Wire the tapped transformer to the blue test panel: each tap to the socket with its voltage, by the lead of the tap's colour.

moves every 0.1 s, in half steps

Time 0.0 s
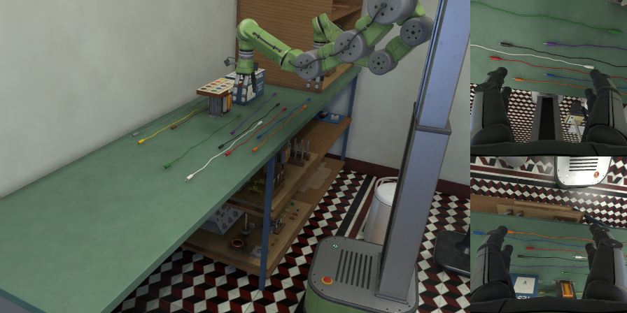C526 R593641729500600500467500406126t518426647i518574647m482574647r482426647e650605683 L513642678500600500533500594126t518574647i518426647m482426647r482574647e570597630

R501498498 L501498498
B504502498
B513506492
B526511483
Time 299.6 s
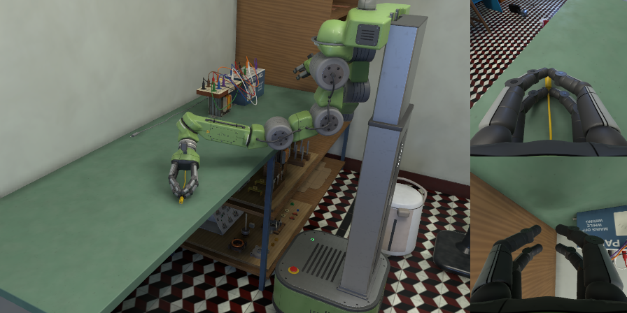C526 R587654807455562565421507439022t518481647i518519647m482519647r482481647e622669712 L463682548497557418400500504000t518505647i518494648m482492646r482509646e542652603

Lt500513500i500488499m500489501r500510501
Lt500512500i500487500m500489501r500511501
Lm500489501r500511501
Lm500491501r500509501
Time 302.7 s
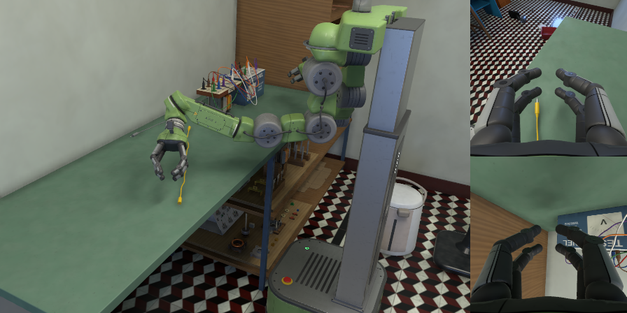C526 R577654787455562565421507439022t518481647i518519647m482519647r482481647e612669692 L453660535497557418400500504022t518519647i518481647m482481647r482519647e529643585

B500555500
B500547500
B500534500
B500520500
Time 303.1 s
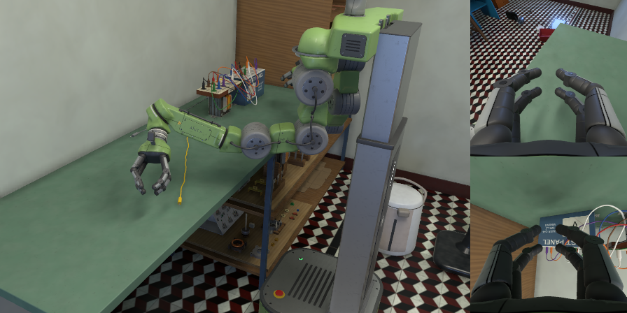C526 R567654769455562565421508439022t518481647i518519647m482519647r482481647e603669674 L443660517497558418400500504022t518519647i518481647m482481647r482519647e520643567

hold
hold
hold
hold
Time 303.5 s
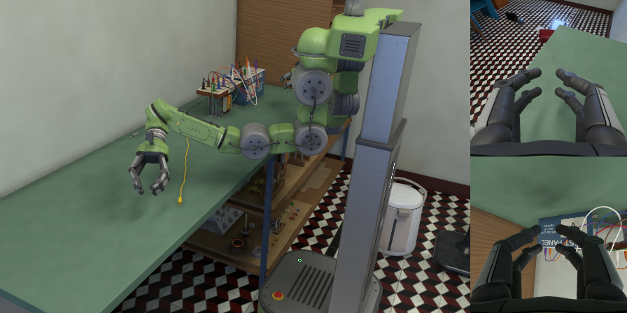C526 R567654769455562564421507439022t518481647i518519647m482519647r482481647e602669673 L443659517496557418400500504022t518519647i518481647m482481647r482519647e520643566

hold
hold
hold
hold
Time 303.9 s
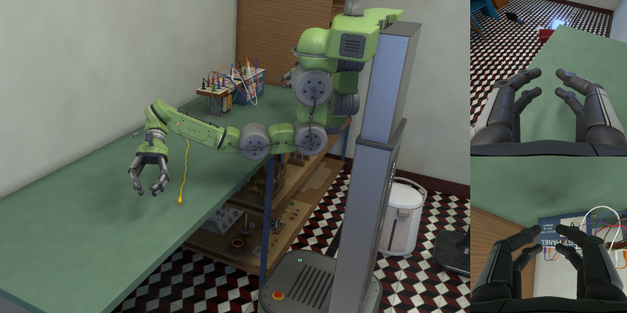C526 R567654768455562565421507439022t518481647i518519647m482519647r482481647e602669673 L443660516497557418400500504022t518519647i518481647m482481647r482519647e519643566

hold
R476486476506488481500 L508490508496498498500
R450472449513478462500 L511482514495498498500
R436462437514474454500 L512480516493498497500
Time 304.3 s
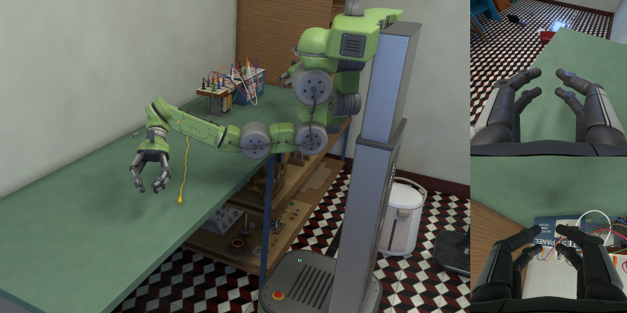C526 R562652763459565564428520433022t518481647i518519647m482519647r482481647e600667672 L444658517498555417400501504022t518519647i518481647m482481647r482519647e520643566

R436464437514472454500 L512480516493496497500
R436464437515472452500 L512480516493496497500
R437464439515472452500 L513480519495498498500
R435464439514472454500 L514482517495498498500
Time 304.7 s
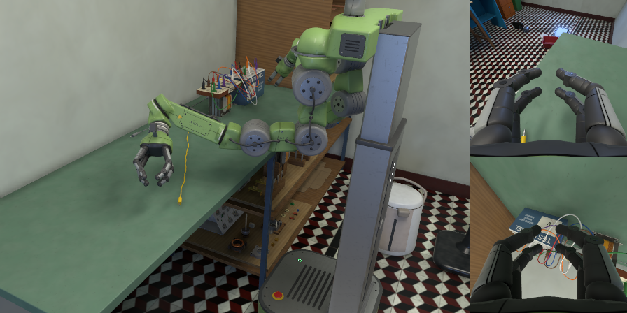C526 R548644750470570564454548425022t518481647i518519647m482519647r482481647e593661671 L446654521500551414400503502022t518519647i518481647m482481647r482519647e520641568

R435464439514472454500 L515484515494496499500
R435462439514472454500 L513488515492496499500
R435462440514474454500 L513490515494496499500
R433464440514474454500 L516494514495496498500
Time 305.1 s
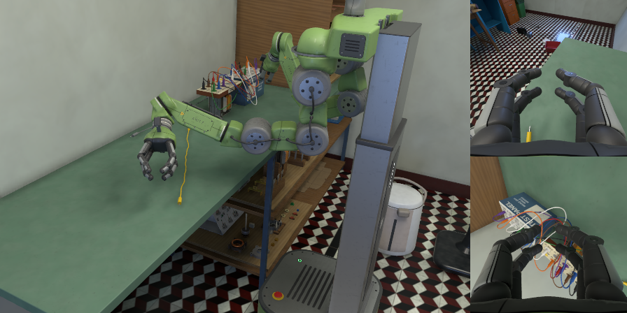C526 R534637738481572566489566425022t518481647i518519647m482519647r482481647e585651667 L449651524503547412400504499022t518519647i518481647m482481647r482519647e521640570

R433464440516472455500 L516498514494498499500
R431462439516472455500 L517502512496498500500
R432464437514472454500e449454477 L517506510495496502500e504504502
R431468439514472454500 L518510508
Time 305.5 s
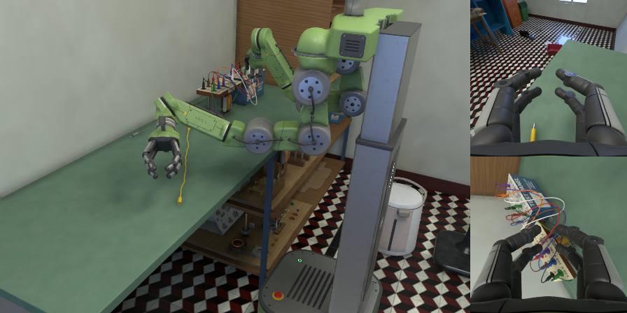C526 R520629725492570571526571434022t518481647i518519647m482519647r482481647e576641662 L452651527504544410400504497022t518519647i518481647m482481647r482519647e524641571

R428478440516472455500e443472475 L516514509497498503500
R426500445519470456500e451492472 L516516507497498503500
R422526448520468459500e463508470 L518518508497498503500
R423550453522468460500e475518472 L518520508497498503500
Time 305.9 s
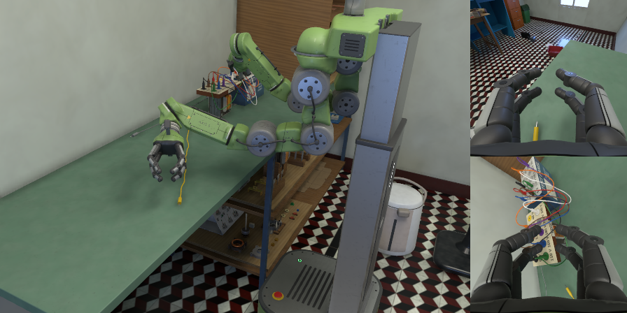C526 R504629713498561579561563452022t518481647i518519647m482519647r482481647e566637657 L455655529504542409400502496022t518519647i518481647m482481647r482519647e527643571

R421566456521468461500 L519522506496498505500
R420574458523466462500 L519522506496498505500
R418576457523466462500 L519522506496498505500
R420578458523466464500 L517522505497498503500
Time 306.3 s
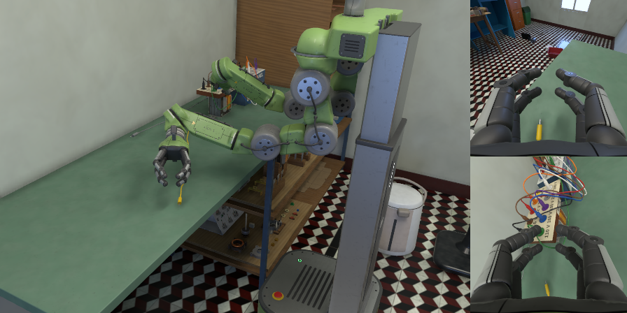C526 R487643704495548587586547479022t518481647i518519647m482519647r482481647e561642651 L459660530504539408400499495022t518519647i518481647m482481647r482519647e531646571

R418578457523464464500 L517522505497498503500
R421580456523464462500 L517522505498498504500
R421580456521466461500 L516522507498498504500
R422578459520468465500 L516520507498498504500
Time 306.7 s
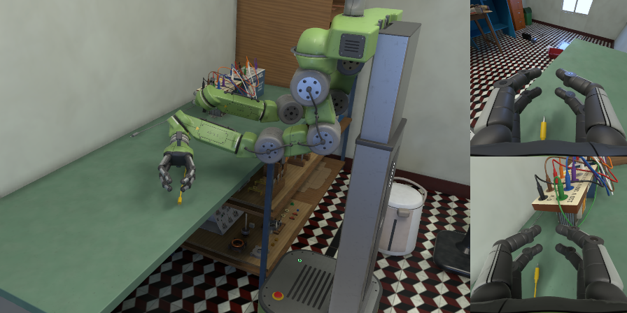C526 R469658695486536592597522506022t518481647i518519647m482519647r482481647e554645646 L462665531504538407400496494022t518519647i518481647m482481647r482519647e534649571

R424576460519468467500 L517520505497498503500
R435568465513474475500 L515520505
R447556472507482484500 L515518505498500504500
R470532484 L511510505
